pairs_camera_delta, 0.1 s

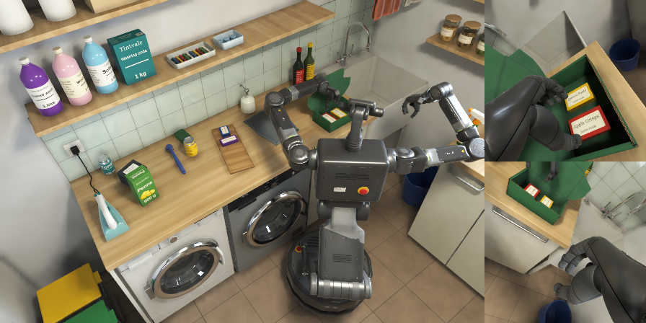R 866 -248 1823, 7 69 72, -48 -61 63, 25, tips 15 27 125, 24 67 125, 6 67 125, -10 40 66, -22 39 60. L 518 -328 2036, 8 69 72, -76 51 -40, 66, tips 15 -6 125, 21 -87 125, 4 -88 126, -13 -88 122, -28 -90 109. Base. Camera 1401, -8 -69 -72

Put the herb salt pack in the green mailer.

R: position x=+0 y=+0 z=+0 rotation rx=+0.1 ry=+0.0 rz=+0.0 grip=+1 thumb thumb_x=+0 thumb_y=+0 thumb_z=+0 index index_x=+0 index_y=+0 index_z=+0 middle middle_x=+0 middle_y=+0 middle_z=+0 ring ring_x=+0 ring_y=+0 ring_z=+0 little little_x=+0 little_y=+0 little_z=+0 | L: position x=-43 y=+27 z=-23 rotation rx=-0.7 ry=-4.2 rz=-3.6 thumb thumb_x=+0 thumb_y=+0 thumb_z=+0 index index_x=+0 index_y=+0 index_z=+0 middle middle_x=+0 middle_y=+0 middle_z=+0 ring ring_x=+0 ring_y=+1 ring_z=+0 little little_x=+0 little_y=+0 little_z=+0 | base forward=+0 left=+0 turn_left=+0.0
